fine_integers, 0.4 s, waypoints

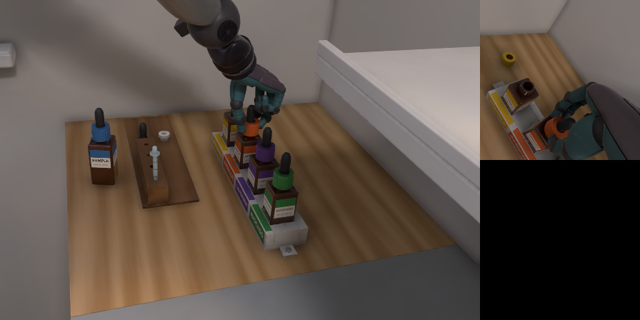R 588 -293 117, -1 1 -100, 98 -19 -1, 24, tips 13 27 124, 24 66 125, 6 68 125, -10 40 60, -21 40 54. Base. Camera -84 -709 534, 71 46 -53, 57 -82 7
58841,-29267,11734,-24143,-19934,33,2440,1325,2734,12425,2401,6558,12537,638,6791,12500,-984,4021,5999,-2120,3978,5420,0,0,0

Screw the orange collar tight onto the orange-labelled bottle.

58852,-29388,11710,-29312,-11264,5,913,1704,4146,12085,2314,5901,12317,632,6126,12282,-982,4127,5723,-2128,4092,5126,-7,12,2
